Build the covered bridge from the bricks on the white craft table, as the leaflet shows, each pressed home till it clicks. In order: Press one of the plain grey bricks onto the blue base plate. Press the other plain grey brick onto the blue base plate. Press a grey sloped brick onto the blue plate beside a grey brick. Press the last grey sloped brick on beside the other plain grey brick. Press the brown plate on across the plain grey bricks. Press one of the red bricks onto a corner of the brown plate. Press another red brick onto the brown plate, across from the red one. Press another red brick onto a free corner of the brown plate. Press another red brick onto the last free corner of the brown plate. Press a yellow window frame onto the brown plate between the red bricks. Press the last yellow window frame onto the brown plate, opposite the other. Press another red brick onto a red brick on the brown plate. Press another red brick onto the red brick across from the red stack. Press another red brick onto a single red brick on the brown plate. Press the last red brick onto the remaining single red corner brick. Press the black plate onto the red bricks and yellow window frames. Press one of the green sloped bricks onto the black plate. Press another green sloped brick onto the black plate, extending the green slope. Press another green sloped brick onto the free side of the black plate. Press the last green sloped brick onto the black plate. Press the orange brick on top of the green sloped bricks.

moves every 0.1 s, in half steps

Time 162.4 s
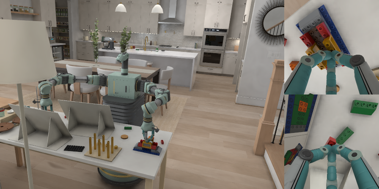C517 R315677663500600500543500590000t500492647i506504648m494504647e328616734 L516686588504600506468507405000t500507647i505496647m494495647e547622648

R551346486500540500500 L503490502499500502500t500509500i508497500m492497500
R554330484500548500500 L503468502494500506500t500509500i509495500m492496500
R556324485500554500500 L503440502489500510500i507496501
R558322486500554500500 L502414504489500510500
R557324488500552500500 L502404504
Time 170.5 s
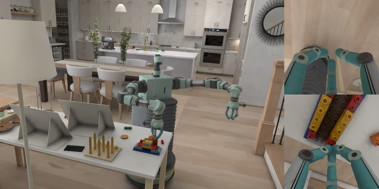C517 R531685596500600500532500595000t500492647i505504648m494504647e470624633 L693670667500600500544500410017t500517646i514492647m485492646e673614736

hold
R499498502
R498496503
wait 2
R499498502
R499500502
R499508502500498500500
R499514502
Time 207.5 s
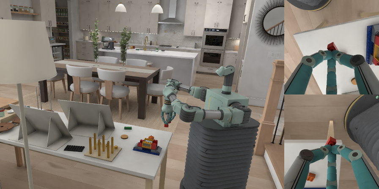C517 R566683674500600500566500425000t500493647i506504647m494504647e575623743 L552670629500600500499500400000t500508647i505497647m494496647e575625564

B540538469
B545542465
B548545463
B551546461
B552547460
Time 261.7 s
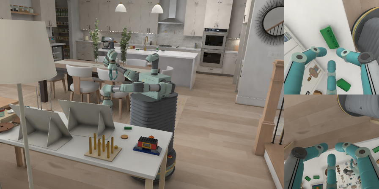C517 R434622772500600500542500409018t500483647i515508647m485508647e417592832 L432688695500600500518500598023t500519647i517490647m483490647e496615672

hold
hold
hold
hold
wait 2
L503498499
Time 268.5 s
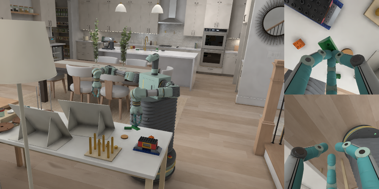C517 R394670782500600500599500515018t500483647i515508647m485508647e416616849 L495670617501600499426500433000t500508647i506496647m495497647e563609637

hold
hold
B501500501
B505497508
B513491520
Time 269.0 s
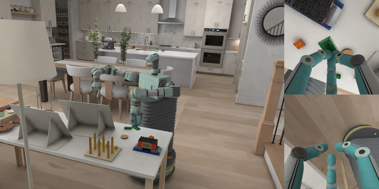C517 R393670779500600500599500516018t500483647i515508647m485508647e415616847 L496670616500600499427500432000t500508647i506496647m495497647e563609637

B523484536
B533478550
B541474562
B547471570
B550470575
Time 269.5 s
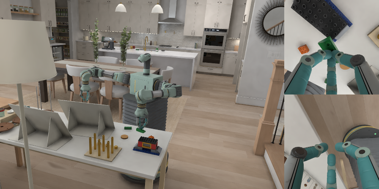C517 R371670744500600500593500536018t500483647i515508647m485508647e383616819 L506670606501600499442500418000t500508647i506496647m495497647e567610639

L504496500 B551469576
B549470574
B546472569
B540476561
B533480549
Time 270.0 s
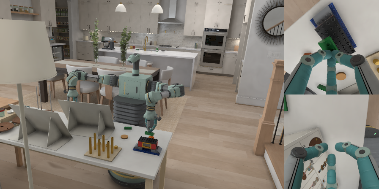C517 R357670697500600500582500558018t500483647i515508647m485508647e349616771 L521670596501600500464500407000t500508647i506496647m495497647e573609644

B523485536
B513491521
hold
hold
hold
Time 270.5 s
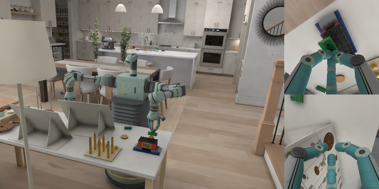C517 R356670688500600500579500562018t500483647i515508647m485508647e342616757 L525670595501600499469500405000t500508647i506496647m495497647e575609645

hold
hold
hold
hold
hold
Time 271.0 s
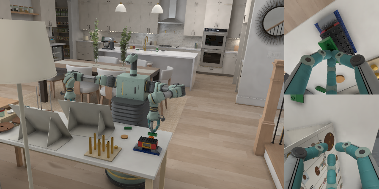C517 R356670687500600500579500562018t500483647i515508647m485508647e342616757 L525670594501600500469500405000t500508647i506496647m495497647e574609645

hold
hold
hold
R467498492500494500500 L506518499
R433498480500488500500 L511534497501500503500
R392506466500478500500 L511536497
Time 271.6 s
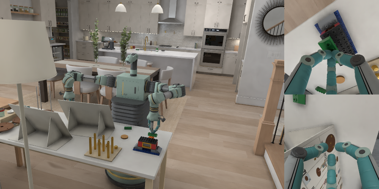C517 R352670686500600500577500563018t500483647i515508647m485508647e342616756 L525672594501600500469500405000t500508647i506496647m495497647e574610645

R368516459500470500500 L508526498
R356536456500464500500
R356554459499462502500
R369572462499466502500
R390584470498472503500
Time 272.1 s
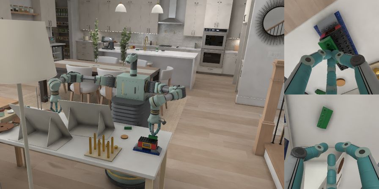C517 R326677678501600500562499579018t500483647i515508647m485508647e343617746 L526676594500600500469500405000t500508647i506496647m495497647e575613645

R424584479498480503500
R457576490
R483552497
hold
R500508500
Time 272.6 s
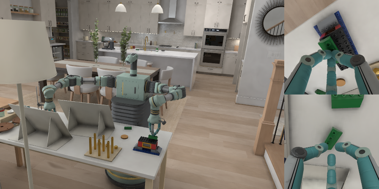C517 R316691675500600500555500584018t500483647i515508647m485508647e344623740 L526676594500600500469500405000t500508647i506496647m495497647e575613645

hold
R502498501500500500500
hold
hold
L502504501
L502508501
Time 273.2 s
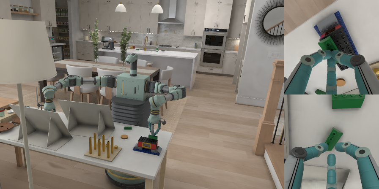C517 R316691675500600500555500584018t500483647i515508647m485508647e344624740 L526676594500600500469500405000t500508647i506496647m495497647e575613645

L502512501
L502512501
L502510504
L502506504
hold
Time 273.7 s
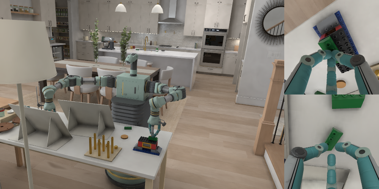C517 R316691675500600500555500584018t500483647i515508647m485508647e344624740 L526678594500600500469500405000t500508647i506496647m495497647e576614645

L501500503
hold
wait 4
L503500502
hold
hold
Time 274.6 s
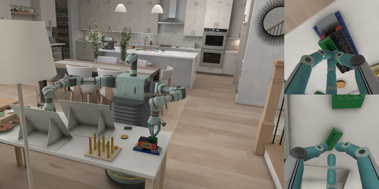C517 R316691675500600500555500584018t500483647i515508647m485508647e344624740 L526679594500600500469500405000t500508647i506497647m495497647e576614645

L502508504
L502516504
L502522504
L502528504
L504534505
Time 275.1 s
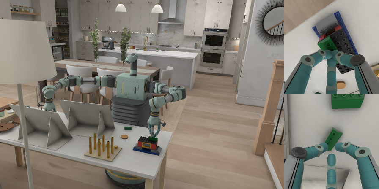C517 R316691675500600500555500584018t500483647i515508647m485508647e344624740 L526679594499600499469499405000t500509647i506497647m495498647e576615645

L504538505
L503540507
L505544508
L504546505
L504548505
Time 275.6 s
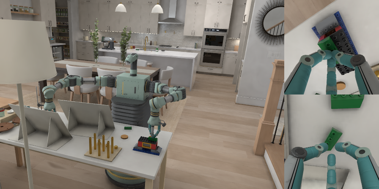C517 R316691675500600499555500584018t500483647i515508647m485508647e344624739 L526680594499600498469497405000t500508647i506496647m495497647e576616645

hold
L504546505t500490495
L504536505
L504522505
L503510502
L503500502
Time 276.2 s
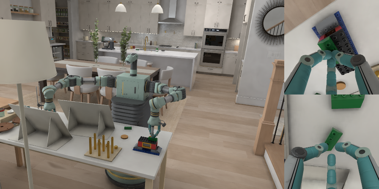C517 R316691675500600500555500584018t500483647i515508647m485508647e344624739 L526680594499600499469498405000t500508647i506496647m495497647e576615645

L503496502
hold
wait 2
Lt500493497i491506495m510506495
L501498503
Li491505495
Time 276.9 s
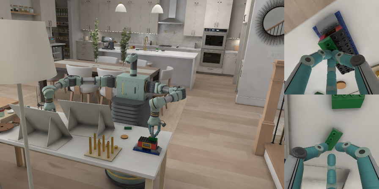C517 R316691675500600500555500584018t500483647i515508647m485508647e344623740 L526680594500600500469500405000t500508647i506496647m495497647e576615645

Lt500496497i495503496m505503496
L502498501t500503499i502498498m497498498
L502496501t500508499i507495499m491495499
L502490504t500508500i508495500m491495500
L501470510
L501446524
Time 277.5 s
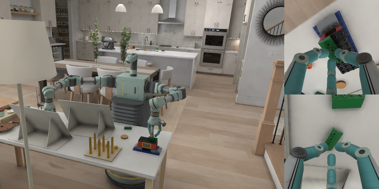C517 R316691675500600500555500584018t500483647i515508647m485508647e344623740 L526679594500600500469500405016t500516646i514492646m486492647e576614645

L500416554
L499396586501500498500
L497382611
L498380626
L498378633
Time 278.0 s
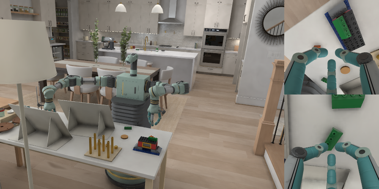C517 R316691675500600500555500584018t500483647i515508647m485508647e344623740 L526660609500600500469500405018t500517646i515491646m485491647e583605651

L499380635
L498380637
L498380637
L498380637
L497384634
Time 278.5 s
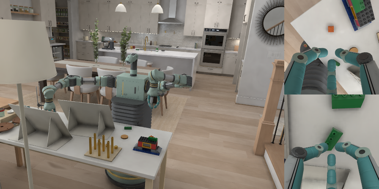C517 R316691675500600500555500584018t500483647i515508647m485508647e344624740 L525637635500600500469500405018t500517646i515491646m485491647e589594660

L499396624
L499414605
L500442573
hold
L501486517500500500500
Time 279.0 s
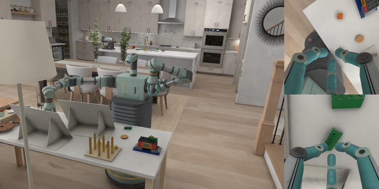C517 R316691675500600500555500584018t500483647i515508647m485508647e344624740 L524622653500600500469500405018t500517646i515491646m485491647e590586665

hold
hold
hold
hold
hold
R502512501
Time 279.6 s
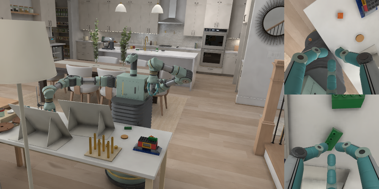C517 R316691675500600500555500584018t500483647i515508647m485508647e344624740 L524621654501600500469500405018t500517646i515491646m485491647e589586665

R503528502
R503540502
R503538502
R502526501
hold
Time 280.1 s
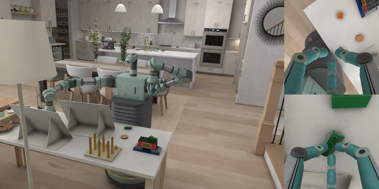C517 R316698675500600500555500584018t500483647i515508647m485508647e344627739 L524621654501600500469500405018t500517646i515491646m485491647e589586665

hold
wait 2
Rt500505500i495498500m505497500
R502498504
Rt500505500i495498500m505497500
Rt500505500i495497500m505497500
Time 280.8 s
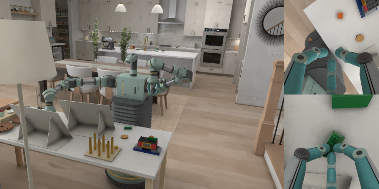C517 R316699675500600500555500584008t500488647i511506647m489506647e344627739 L524621654501600500469500405018t500517646i515491646m485491647e589586665

Rt500505500i495497500m505497500
Rt500505500i495497500m505497500
Rt500501500i498499499m503499499
Rt500505497i493496496m507496496
Rt500509495i489493493m512493493
Rt500511495i487492492m513492492
Rm513492492
hold
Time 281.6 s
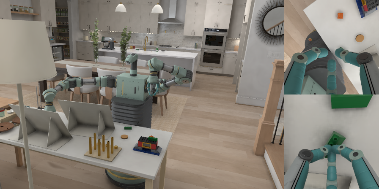C517 R316699675500600500555500584000t500493647i506504647m494504647e344627739 L524621654501600500469500405018t500517646i515491646m485491647e589586665

R503484502 L504498486
R506462506 L506498459
R516434519 L512498423502498501500
R532410543 L517500393
R551398569 L519500373500496500500
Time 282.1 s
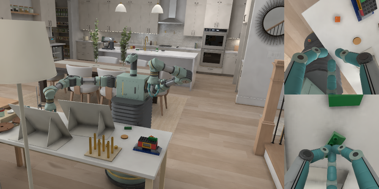C517 R317693676500600500555500584000t500493647i506504647m494504647e343624743 L525621647500600500469501405018t500517646i515491646m485491647e589586664

R567394590 L522500365
R584402589 L521498370497496501500
R601414576 L517498384
R619432543 L515500411
R635452506 L510500445
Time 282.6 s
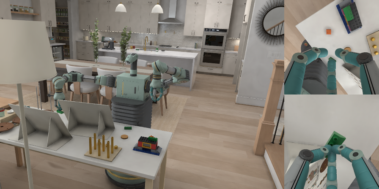C517 R334674692499600499555501584000t500493647i506504647m494504647e342619762 L528621621500600501472501404018t500517646i515491646m485491647e582585660

R637470479e503480469
R628484464
R598492466
R560496478
hold
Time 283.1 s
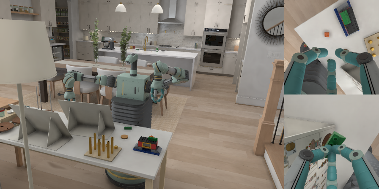C517 R355670687499600500555500584000t500493647i506504647m494504647e342616756 L529622617500600500472500404018t500517646i515491646m485491647e581584660

hold
hold
R502498501
hold
B500499497
B499497488
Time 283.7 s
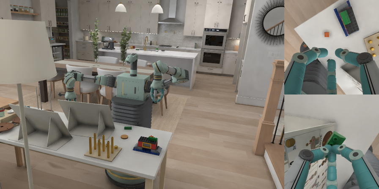C517 R356670687500600500555500584000t500493647i506504647m494504647e342616756 L529622617500600500471500404018t500517646i515491646m485491647e581584659

B497493475
B495489462
B494485450
B492482440
B491480432
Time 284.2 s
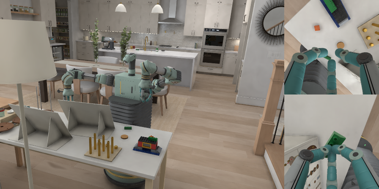C517 R344670711500600500566500575000t500493647i506504647m494504647e339616781 L504622617500600500458500409018t500517646i515491646m485491647e562584651

B490479426
B490478421
B489477420
B490478422
B490479426
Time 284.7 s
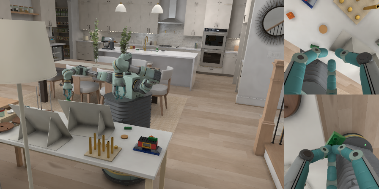C517 R330670756500600500583500556000t500493647i506504647m494504647e345616830 L462622626500600500437500423018t500517646i515491646m485491647e523584644

B491480431
B492482439
L503498499500500500500 B494486449
B495489461
L505500496 B497493474
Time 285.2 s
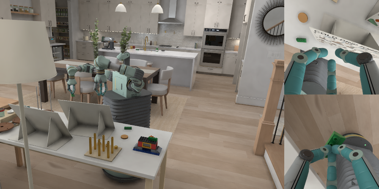C517 R327670799500600499593500536000t500493647i506504647m494504647e357616865 L427621642500600500421500439018t500517646i515491646m485491647e493584646

B499496488
B501499492
B504500485
B508500471
B511498458
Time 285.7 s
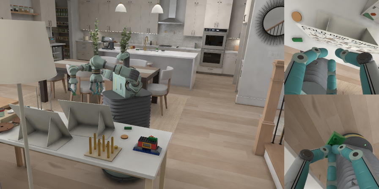C517 R328670808500600500595500531000t500493647i506504647m494504647e361616872 L419622645500600500418500443018t500517646i515491646m485491647e483584645

B514497447
B517497437
B519497429
B520497424
B521496421
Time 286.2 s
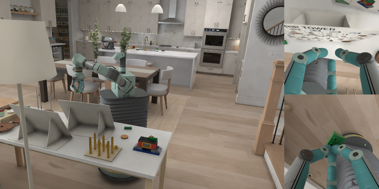C517 R330670839500600500600500507000t500493647i506504647m494504647e377616892 L379622659500600500406500465018t500517646i515491646m485491647e444584643

B521496420
B521496422
B519497427
B518497434
B515497442
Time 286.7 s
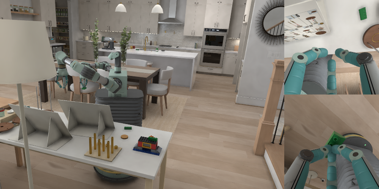C517 R342670871500600500598500480000t500493647i506504647m494504647e401616910 L341622685501600500400500492018t500517646i515491646m485491647e399584652

B513498453
B509499465
B506500478
hold
hold
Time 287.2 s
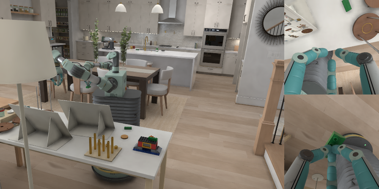C517 R349670884500600500595500469000t500493647i506504647m494504647e413616915 L327622699500600500400500503018t500517646i515491646m485491647e381584659

hold
hold
hold
L498504499
L486528492
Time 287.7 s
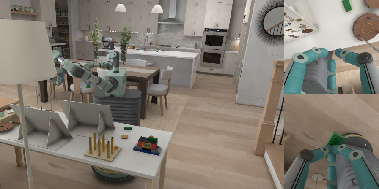C517 R349670883500600500595500469000t500493647i506504647m494504647e412616915 L327622699500600500400500503018t500517646i515491646m485491647e382584659

L470560484
L449598476
L435624472
L427638469
L424644467
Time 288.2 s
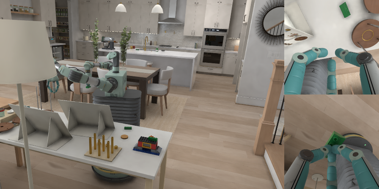C517 R349670883500600500595500469000t500493647i506504647m494504647e412616915 L318639695501600500400501503018t500517646i515491646m485491647e376594658

L424646467
L424646467
L424646467
L426646468
L430642469
